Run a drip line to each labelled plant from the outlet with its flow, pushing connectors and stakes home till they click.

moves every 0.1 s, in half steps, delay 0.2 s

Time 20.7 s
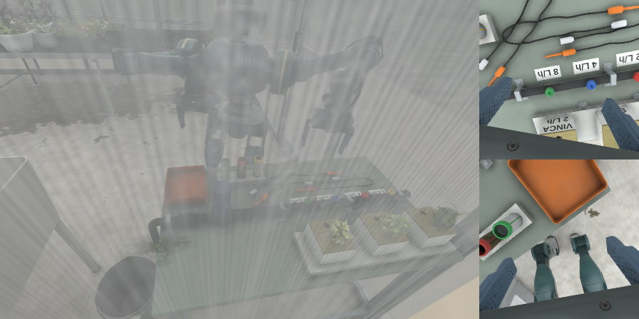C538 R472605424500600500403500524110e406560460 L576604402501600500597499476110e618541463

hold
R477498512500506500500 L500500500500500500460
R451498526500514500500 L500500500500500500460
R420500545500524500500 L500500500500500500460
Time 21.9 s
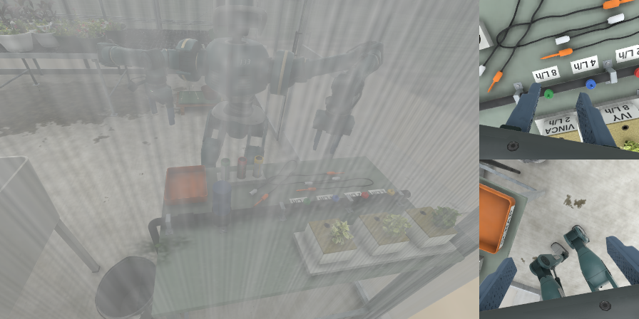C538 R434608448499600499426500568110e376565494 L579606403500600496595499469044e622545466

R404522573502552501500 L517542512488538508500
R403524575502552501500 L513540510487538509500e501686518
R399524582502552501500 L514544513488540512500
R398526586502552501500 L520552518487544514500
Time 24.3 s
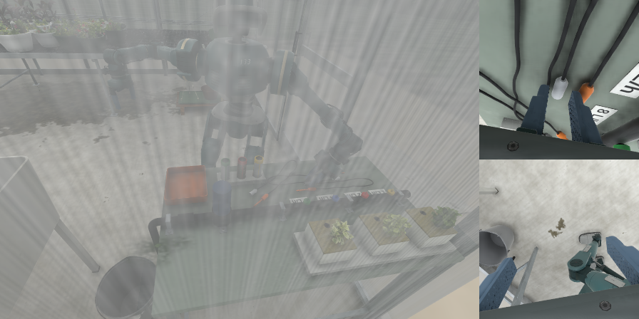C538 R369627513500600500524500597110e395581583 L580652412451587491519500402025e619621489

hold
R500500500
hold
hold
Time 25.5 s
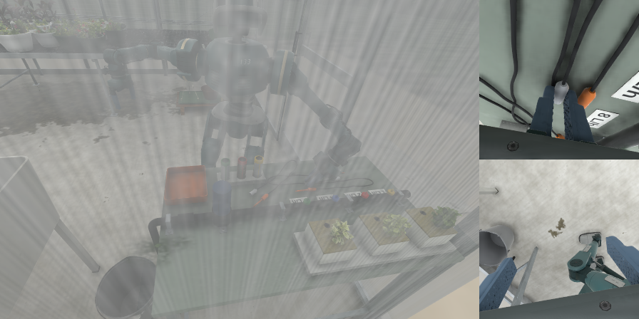C538 R369627513500600500524500597110e395581583 L580654411451586490519500402014e619622490

L502496501
L501476503502502496500
L502454505501508492500
L504444511501520478500
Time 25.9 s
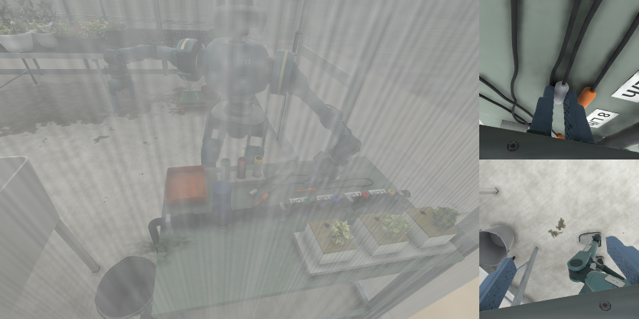C538 R369627513500600500524500597110e395581583 L580654412451587490519500402014e619622490

L508446517503532464500
L511450518503540455500e542406455
L513456519499542453500e540390459
L514458517495544454500e531396466
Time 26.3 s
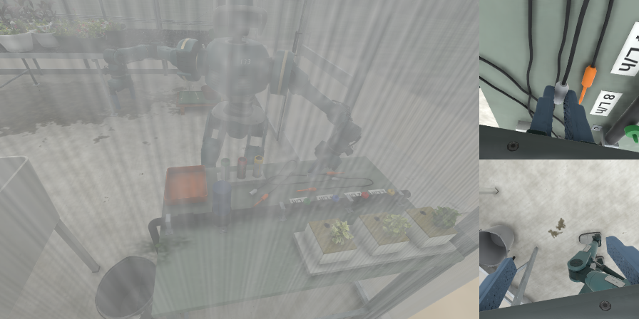C538 R369627513500600500524500597110e395581583 L581643414468595498503499400013e624613484

L516460514492544455500
L518460504487542455500
L522462495485542456500e505430478
L524470480482542457500e499476482
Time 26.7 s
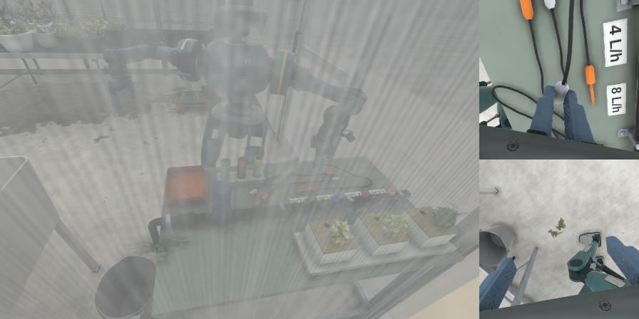C538 R369627513500600500524500597110e395581583 L584635418497600500475499403013e630592477

L526478466477542459500e493510486
L524486456473542462500e496508494
L521492453472542461500e504490502
L521494448468542464500e506460507
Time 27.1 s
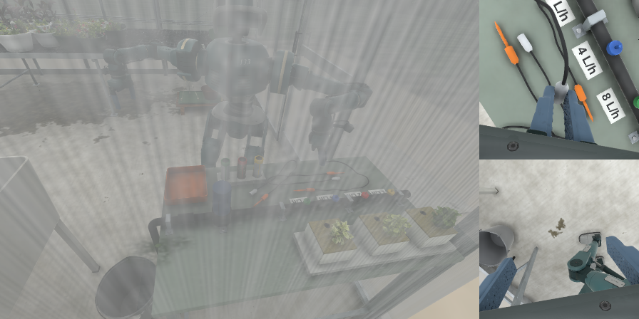C538 R369627513500600500524500597110e395581583 L590628413529594480444499417013e630585473

L518494445465542467500
L517494444461542469500
L514496440460542473500
L512500440461540476500
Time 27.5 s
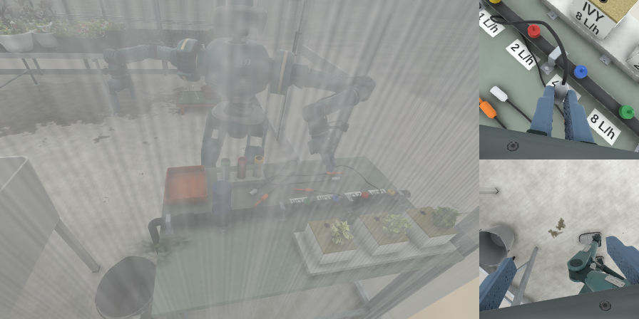C538 R369627513500600500524500597110e395581583 L594627402540576449422500438013e631577474

L511506441463536481500
L512516448474526489500
L513520457487514494500
L509516475495504498500
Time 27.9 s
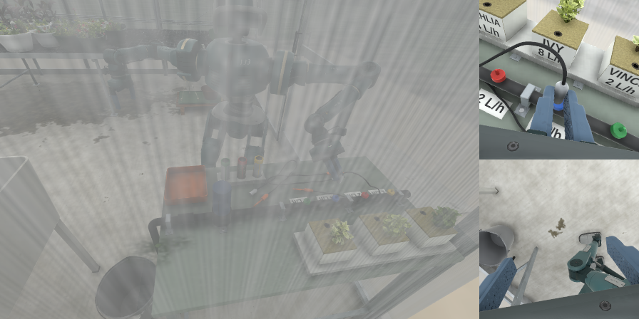C538 R369627513500600500524500597110e395581583 L596628392534555424409500459013e631564474

L504506491
hold
hold
hold
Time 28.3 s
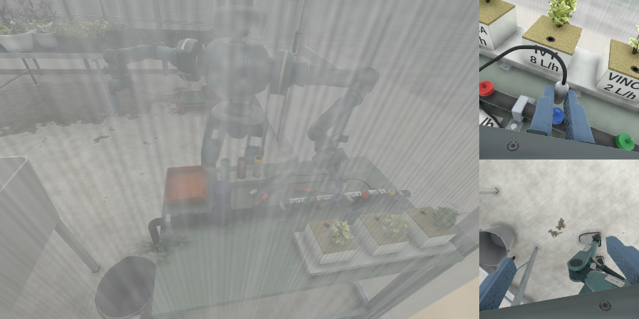C538 R369627513500600500524500597110e395581583 L597631386531550419406500465013e631569474

hold
hold
L500500500493500492500
L500500500486500483500
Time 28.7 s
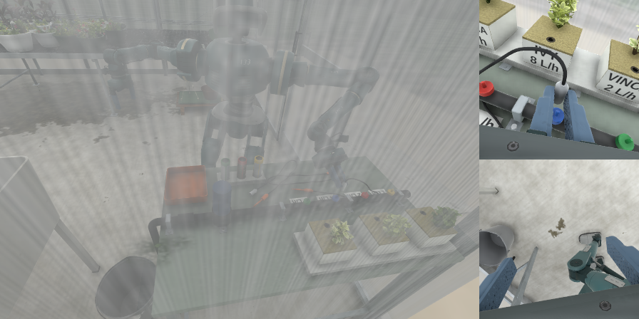C538 R369627513500600500524500597110e395581583 L597631386531550419406500465013e631569474

L499504502482500477500
L500502500483500479500
L502502501489500486500
hold
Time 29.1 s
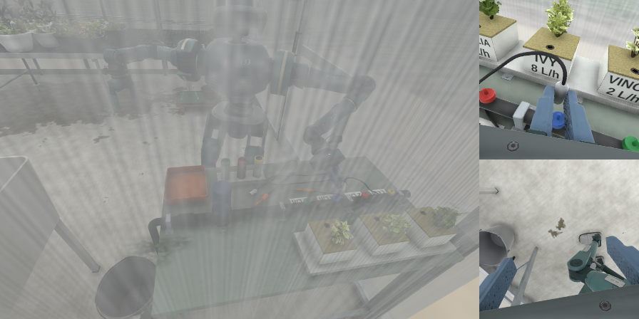C538 R369627513500600500524500597110e395581583 L597631386536537414407508465013e632578475

hold
hold
L498500499507500510500
L498498499513500519500
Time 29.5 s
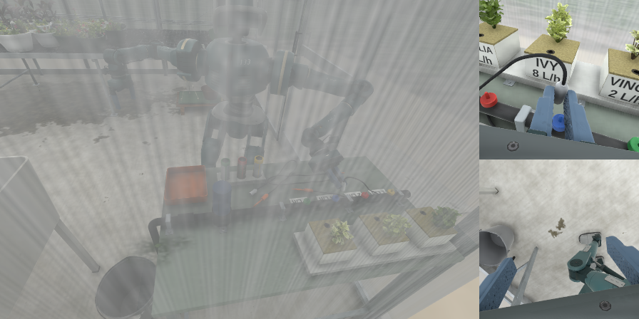C538 R369627513500600500524500597110e395581583 L597631386537533413407511464013e632582475

L498496499518500523500
L498496499517500521500
L500498500511500514500
hold
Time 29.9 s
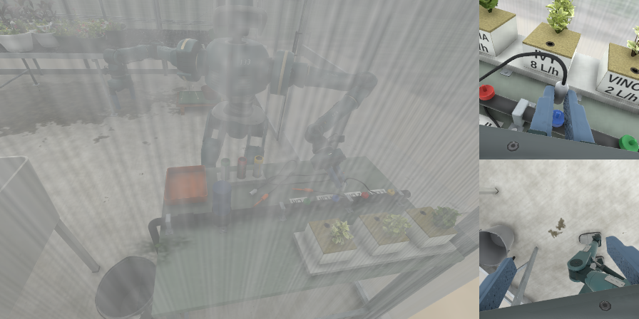C538 R368627513500600500524500597110e395581583 L597631386532545417406502465013e632574474

hold
hold
hold
hold
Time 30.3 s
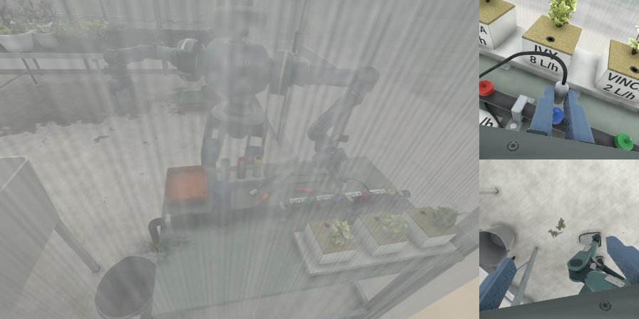C538 R369627513500600500524500597110e395581583 L597631386530550419406500465013e631569474

hold
hold
L494508499
L489518500498500499500
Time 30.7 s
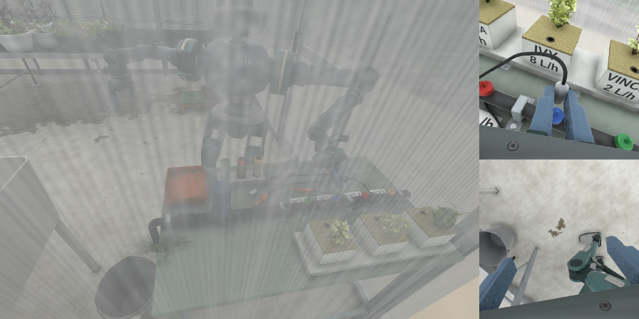C538 R369627513500600500524500597110e395581583 L597631386530550419406500465013e631569474

L490526502
L495528502
L497524501
L498518499
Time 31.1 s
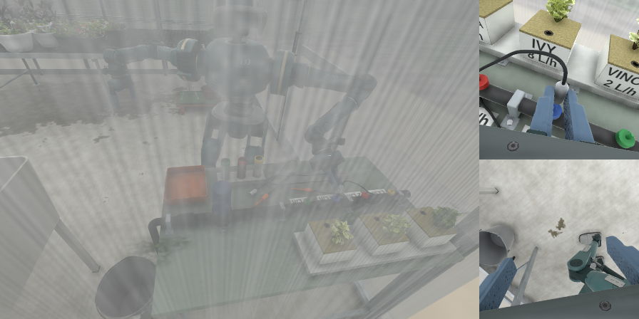C538 R369627513500600500524500597110e395581583 L596634386530549418406500465013e632576475

L500516500
L500516500
L500518500
L500518500
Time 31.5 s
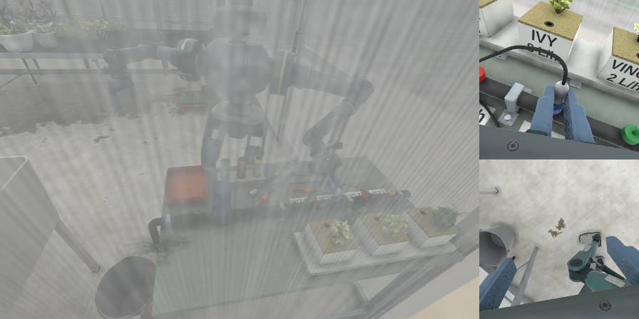C538 R369627513500600500524500597110e395581583 L595638386530549418406500465013e632581475

L499516502
hold
L499510502504500502500
hold
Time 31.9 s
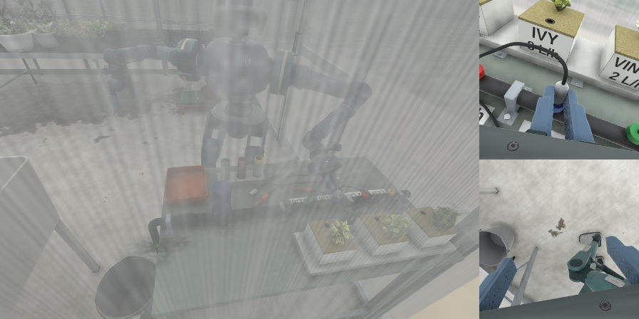C538 R368627513500600500524500597110e395581583 L595640386531547417406500465013e631585476

hold
L499518502
L499526502
L499530502
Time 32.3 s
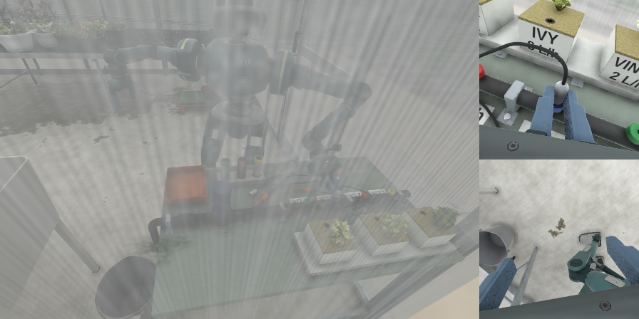C538 R368627513500600500524500597110e395581583 L595640386531547418406500465013e631585476

L498530504
L498532504
hold
hold
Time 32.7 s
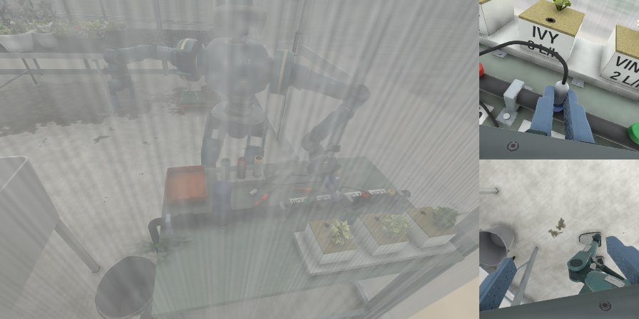C538 R368627513500600500524500597110e395581583 L595641386532545416407500464013e631587476

L498522504
L498512504
L498504504
L497498501
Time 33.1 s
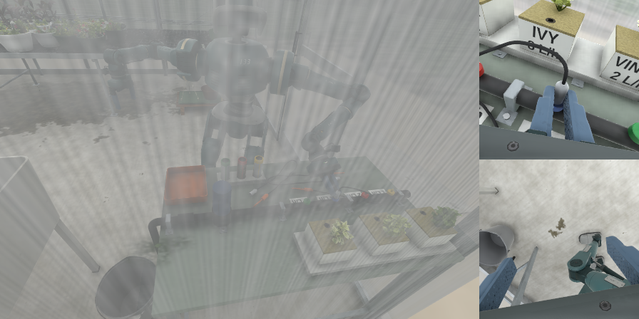C538 R368627513500600500524500597110e395581583 L595641386532546417407500464013e631587476

hold
hold
hold
L497500503500500500523
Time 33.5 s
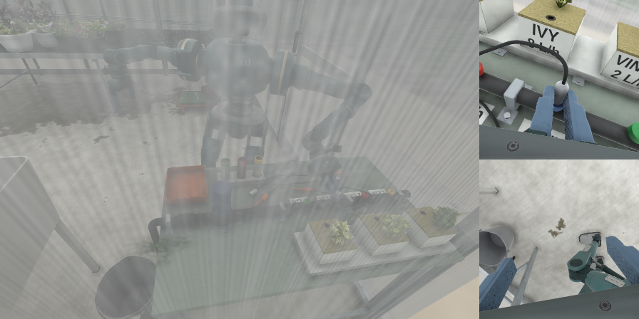C538 R369627513500600500524500597110e395581583 L596641386531548418406500465013e631585476

hold
hold
L502500501
hold
hold
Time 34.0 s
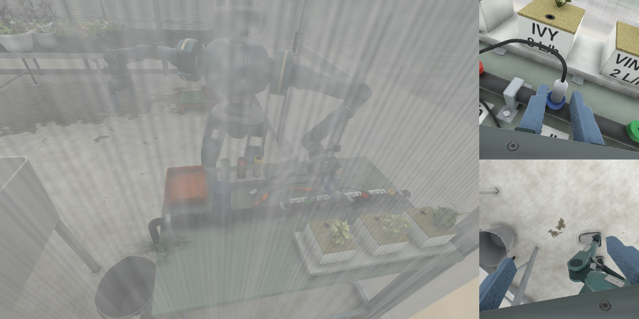C538 R368627513500600500524500597110e395581583 L595641386531548418406500465028e631585476

hold
hold
L494482513
L489464530502498501500
L486460551513488506500
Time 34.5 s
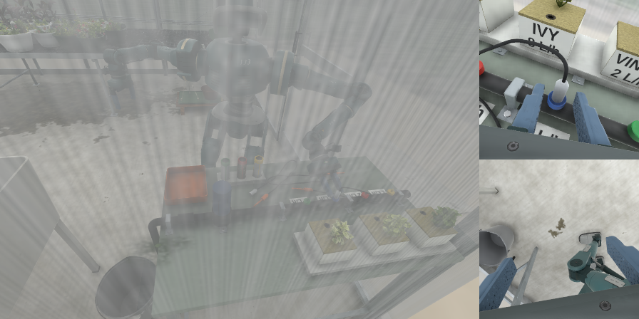C538 R369627513500600500524500597110e395581583 L595641386531549418406500465036e631585476

L486468564526476511490
L485478568534468517500
L483486567538462524500
L483492562540460527500
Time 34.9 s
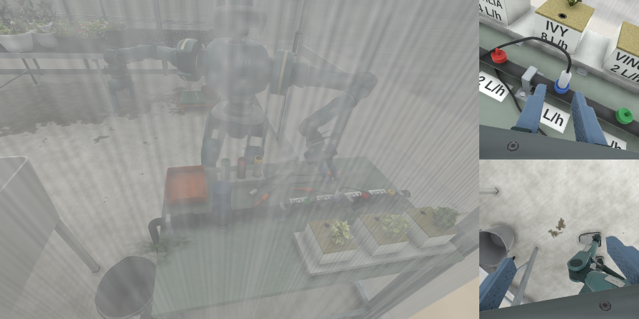C538 R368627513500600500524500597110e395581583 L593633397537559428411500454028e632574474

L482494560539460531500
L481496557536460532500
L477498556533460534500
L472500549529460537500
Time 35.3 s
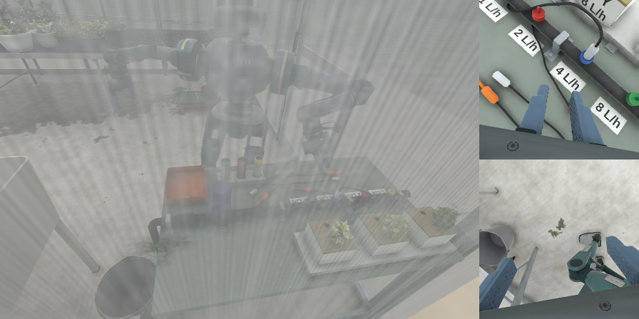C538 R369627513500600500524500597110e395581583 L589631410539582458427499431026e631581474

L469504539527460538500e498492495
L472514514524462539500
L479520484521460540500
L483526464520460544500
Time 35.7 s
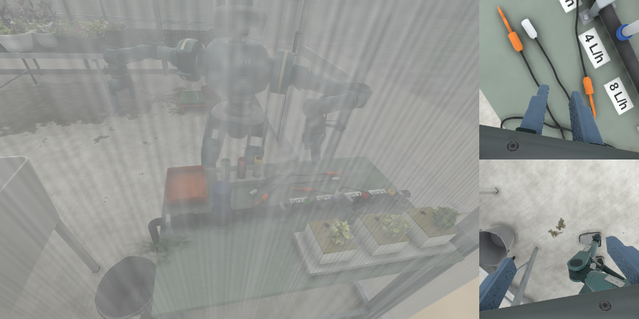C538 R369627513500600500524500597110e395581583 L584632419523596486450499413026e630585473

L487524457515462544500
L491524452510464542500
L492528450507466538500
L496532454504476526500
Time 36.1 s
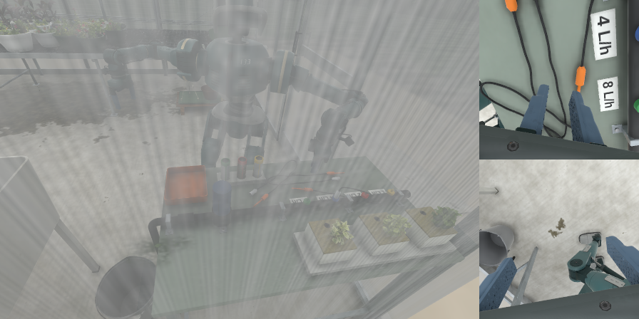C538 R369627513500600500524500597110e395581583 L581636413497600500473500404026e628592471

L499534462501488512500
L499522478
L500508491500500500500
hold
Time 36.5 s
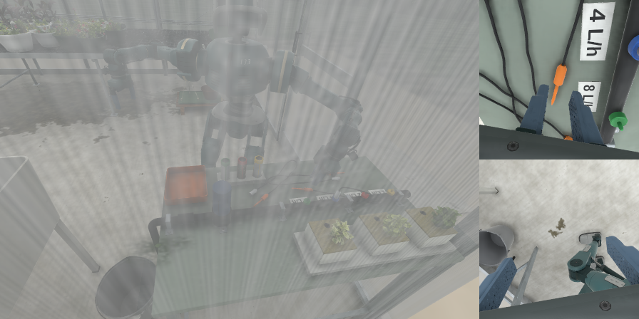C538 R369627513500600500524500597110e395581583 L580643403477597502491500400026e625600469

hold
L503516503
L504532506
L502540505500502500500
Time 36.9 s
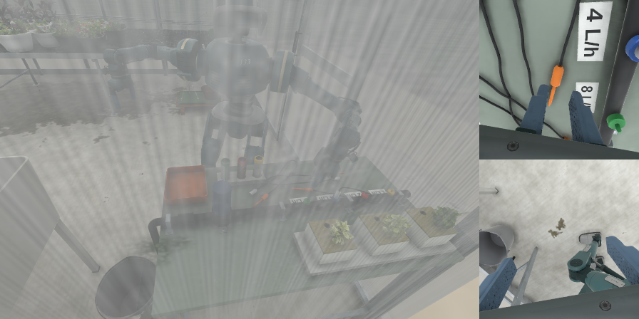C538 R369627513500600500524500597110e395581583 L580643402478597502491500400026e624601468

L497540503
L493540501
L493538501
L495530502
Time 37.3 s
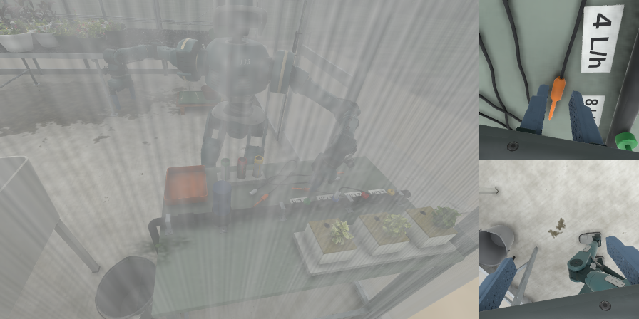C538 R369627513500600500524500597110e395581583 L580650403477597502490500400026e624603470

L496522500
L498512499
hold
hold
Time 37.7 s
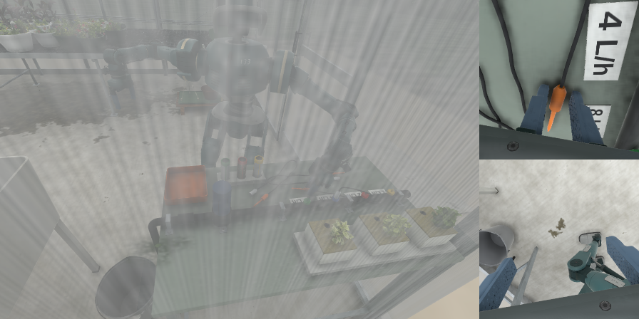C538 R368627513500600500524500597110e395581583 L579656403478597502490499400026e623606470

L497508501502500501474
L497504501
hold
L499502506
hold
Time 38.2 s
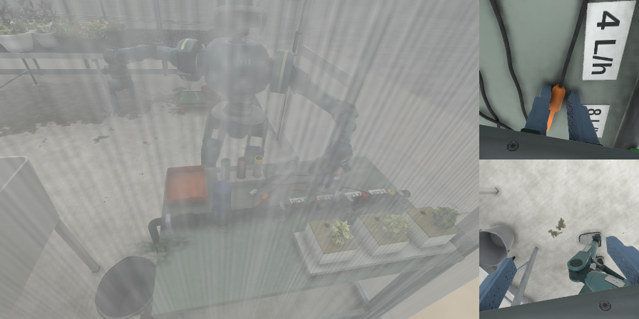C538 R369627513500600500524500597110e395581583 L579656402478597501490499400016e623606470

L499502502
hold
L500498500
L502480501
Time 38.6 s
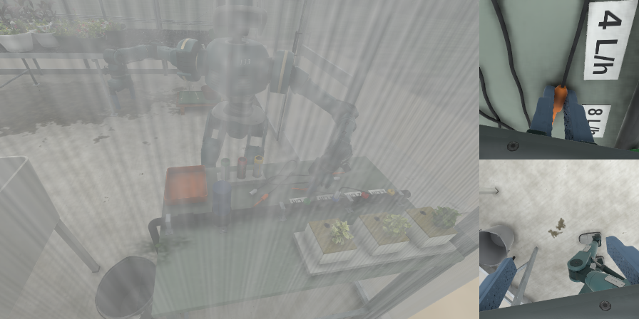C538 R368627513500600500524500597110e395581583 L579656403477597502490499400013e623606470

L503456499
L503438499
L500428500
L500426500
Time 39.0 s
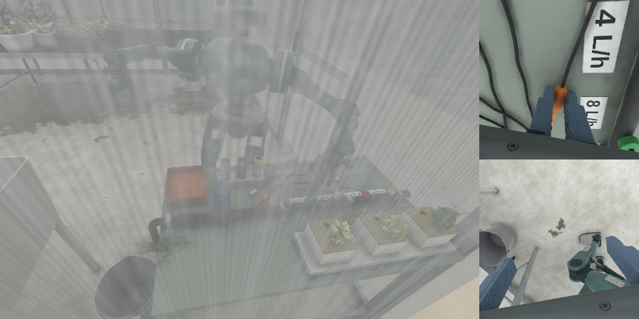C538 R369627513500600500524500597110e395581583 L579652403477597502490500400014e624604470

L501426498
L505420498499502493500
L513414495498504484500e499466473
L537408486497510468500e491464461
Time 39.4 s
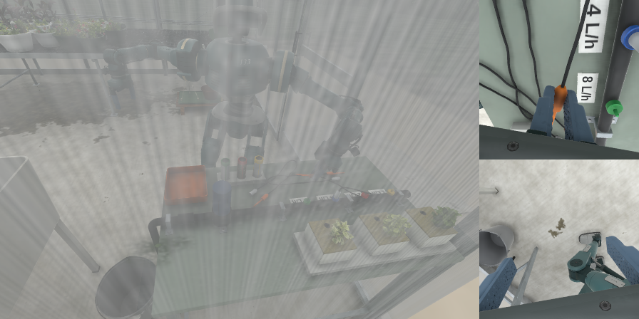C538 R369627513500600500524500597110e395581583 L580635403478598502490500400013e625599468

L563408478495514454500e488460458
L578424469492516446500e493448466
L588442465488514444500e503436484
L599460461484514442500e507450499
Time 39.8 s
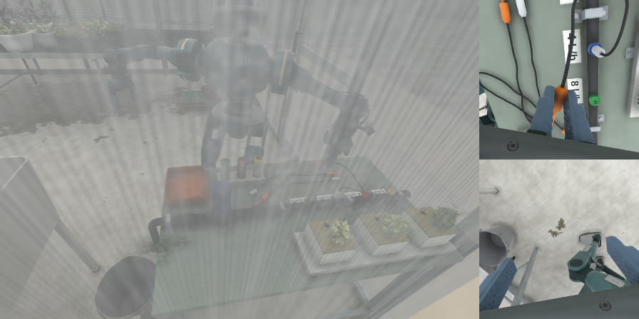C538 R369627513500600500524500597110e395581583 L589616400504600499483500401013e623592460

L604472459483516440500e506472505
L605482457482518437500
L604488455480518436500
L605494453478518437500
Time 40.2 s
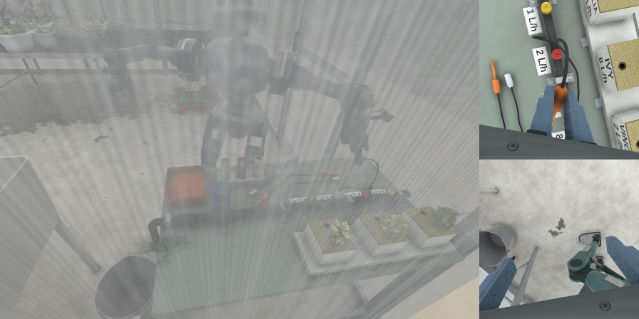C538 R369627513500600500524500597110e395581583 L610608392544589487473500404013e624582459

L605498453475518438500
L608502450472518439500
L609508448473518442500
L609518448475516449500
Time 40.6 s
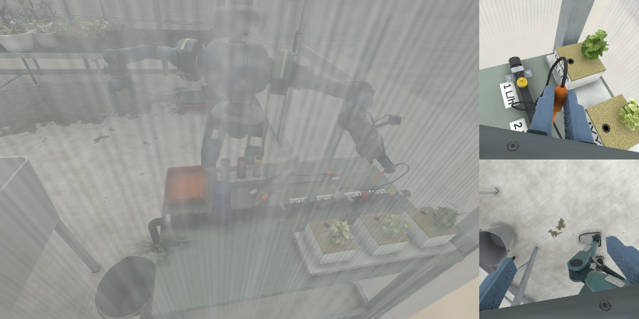C538 R369627513500600500524500597110e395581583 L632607382575558468461500408013e627581464

L601528451478514457500
L579536461486510474500
L552538473
L524524485
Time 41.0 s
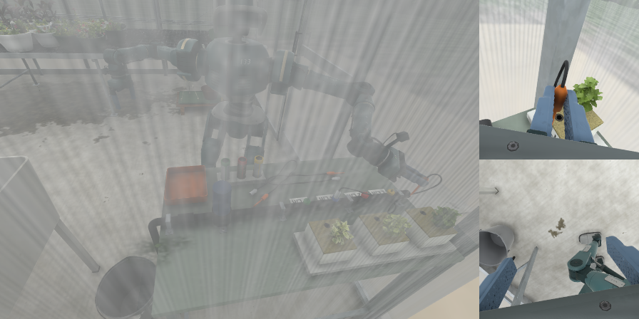C538 R369627513500600500524500597110e395581583 L653611372585525454452500412013e629581468

hold
hold
hold
L500502500
hold
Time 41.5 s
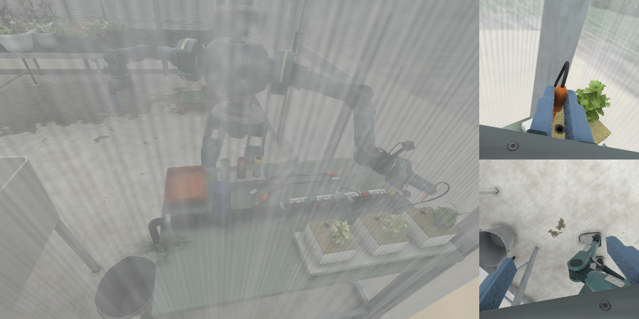C538 R368627513500600500524500597110e395581583 L658615370585523452451500413013e628583466

L500502500
L500502500
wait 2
L505506478
L510510458502500501500
L509512460
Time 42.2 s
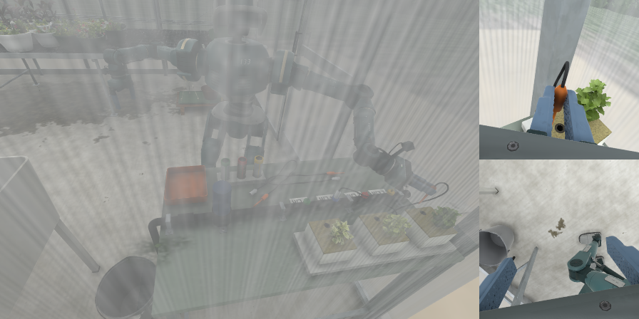C538 R369627513500600500524500597110e395581583 L658615369585523452451500413013e628584466

L505510478
L503512493
L501516498
L498520499
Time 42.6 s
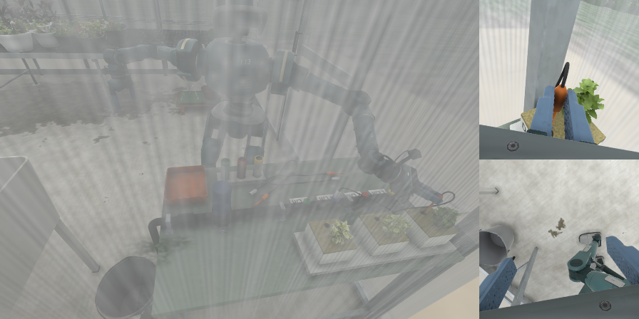C538 R369627513500600500524500597110e395581583 L660617363585523453451500413013e625588461

L500518500
hold
hold
hold
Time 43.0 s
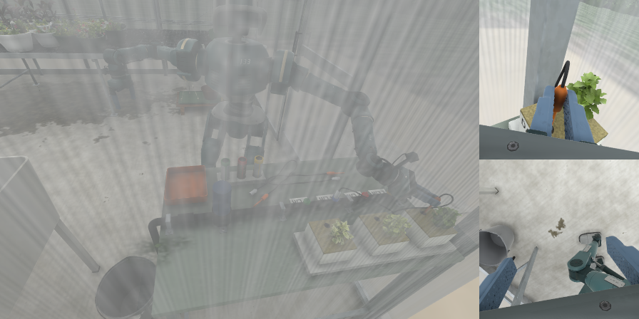C538 R368627513500600500524500597110e395581583 L660620363585523452451500413013e624589460

L501490503
L501476507
L500466520
L495474531
L498486523
